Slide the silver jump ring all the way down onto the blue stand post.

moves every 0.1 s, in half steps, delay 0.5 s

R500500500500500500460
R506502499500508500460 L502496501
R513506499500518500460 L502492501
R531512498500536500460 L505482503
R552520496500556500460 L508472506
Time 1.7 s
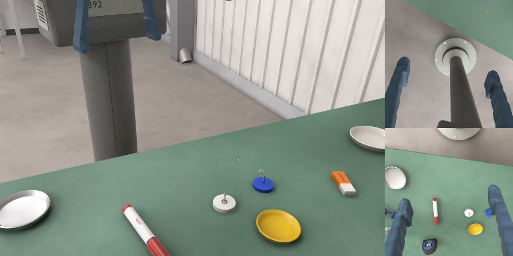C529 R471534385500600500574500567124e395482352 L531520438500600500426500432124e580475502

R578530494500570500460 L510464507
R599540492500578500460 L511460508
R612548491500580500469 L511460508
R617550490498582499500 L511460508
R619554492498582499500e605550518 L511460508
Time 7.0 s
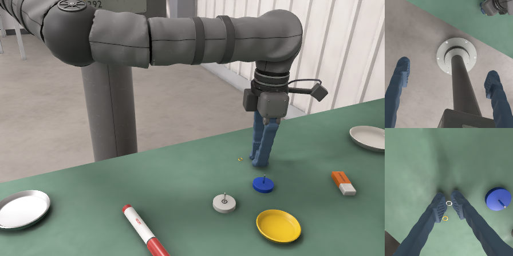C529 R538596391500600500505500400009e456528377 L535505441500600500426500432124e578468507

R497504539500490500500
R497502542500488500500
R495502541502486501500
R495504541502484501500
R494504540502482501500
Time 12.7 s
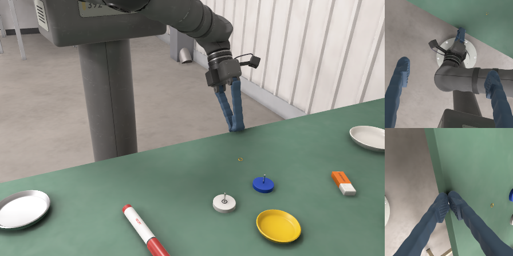C529 R532596424524582448535443425000e473509395 L535505441500600500426500432124e578468507

R506460371497500498500e448448436
R506470364496500499500
R508480361496500499500e446462444
R509488364497502498500e450470452
R509498374497500498500
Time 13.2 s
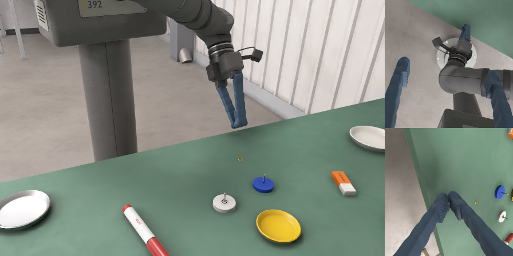C529 R532588414525581447534441427000e468501387 L535505441500600500426500432124e578468507

R507504390495500497500
R508514410
R507518431
R507518456497500498500
R505512472
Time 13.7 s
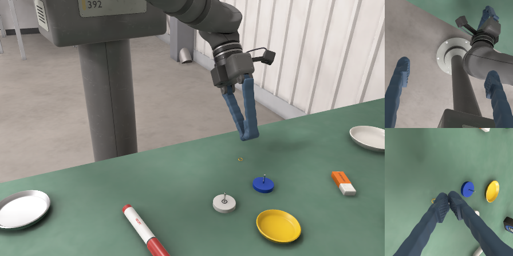C529 R534583387525579444533439428000e458494376 L535505441500600500426500432124e578468507

hold
hold
hold
R500502500
hold
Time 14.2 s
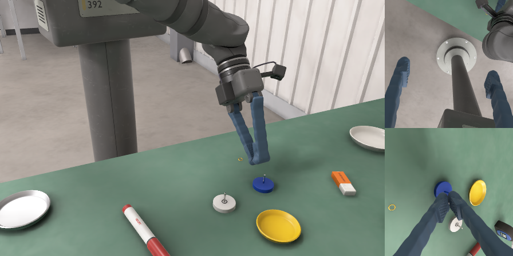C529 R535586372526578443532437429000e454496372 L535505441500600500426500432124e578468507

hold
R502506497
R506510492
R507512490
R507512490
hold
R503504492
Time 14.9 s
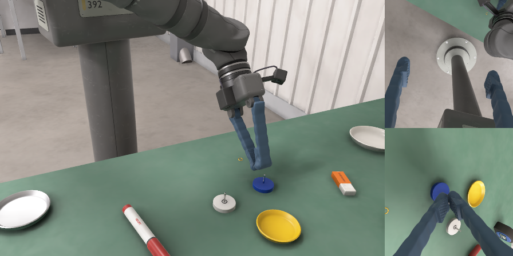C529 R535586371527577442532436430000e454497372 L535505441500600500426500432124e578468507

hold
hold
R500502500
hold
hold
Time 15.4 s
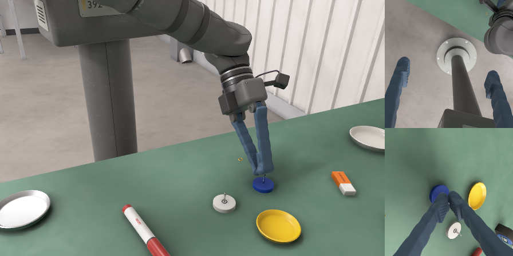C529 R537589369527577442532436430000e454498372 L535505441500600500426500432124e578468507

hold
R500500500500500500510
R500500500500500500503
R500500500502500501500
R500502500507500505500
R500506500514500508500
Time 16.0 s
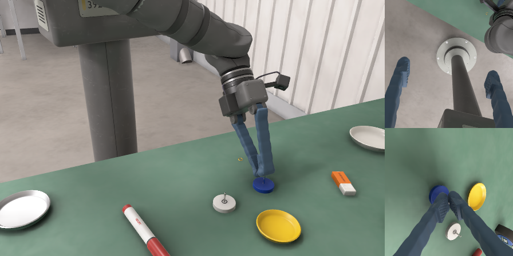C529 R537589369527577442532436430000e454499372 L535505441500600500426500432124e578468507

R501508498523500512500
R501508498531500515505
R501508498537500517500
R501508498540500516500
R500506500538500515500
R502506501532500513500
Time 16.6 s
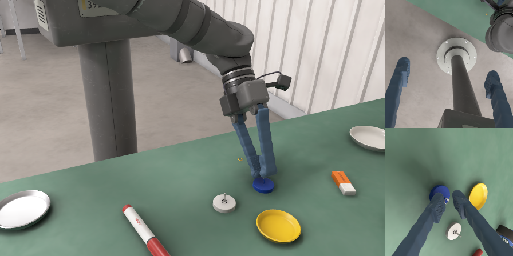C529 R537589369525580446534440427008e453499371 L535505441500600500426500432124e578468507

R502504501523500509500
hold
hold
hold
hold
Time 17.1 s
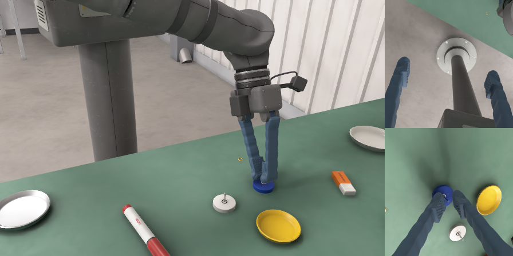C529 R537591368515593467539464415013e451503369 L535505441500600500426500432124e578468507

hold
R497482505500500500517
R493462510
R490426520
R489400526
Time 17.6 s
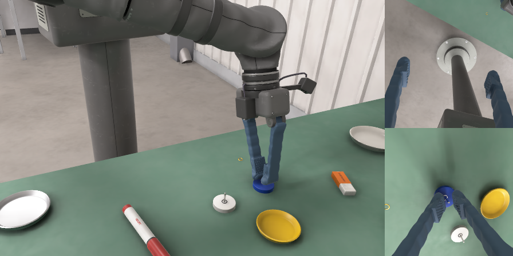C529 R537591369512596474540472413013e451504369 L535505441500600500426500432124e578468507

R487394528
R487408525
R491440516
R496468509
hold
R499496502
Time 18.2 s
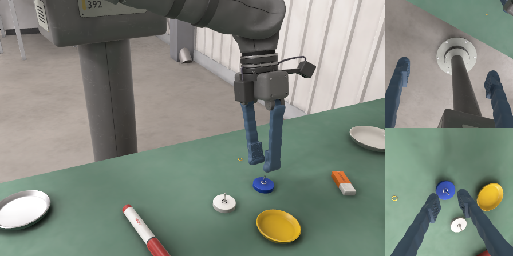C529 R536580372512596474540471413030e449494368 L535505441500600500426500432124e578468507

hold
hold
hold
hold
hold
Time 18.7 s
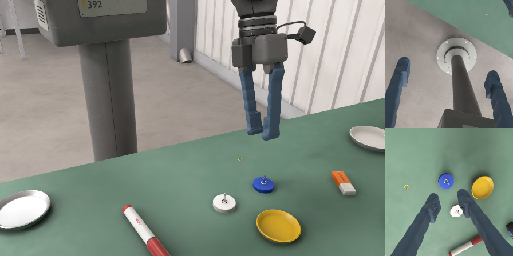C529 R534570374512596474540472413030e448489369 L535505441500600500426500432124e578468507

hold
hold
hold
hold
hold
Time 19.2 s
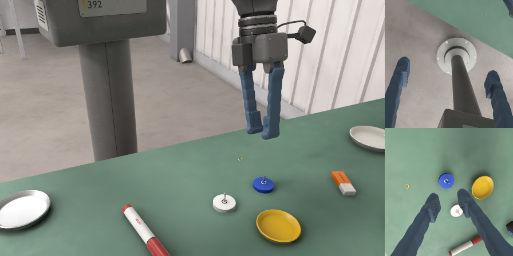C529 R534570374512596474540472413030e448489369 L535505441500600500426500432124e578468507

hold
hold
hold
hold
hold
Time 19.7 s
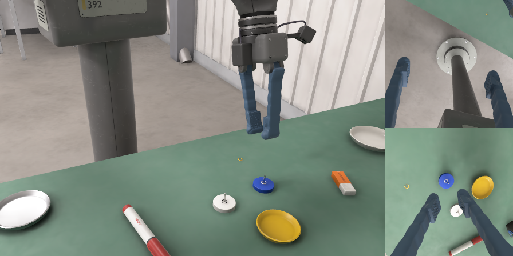C529 R534570374512596474540472413030e448489369 L535505441500600500426500432124e578468507

done
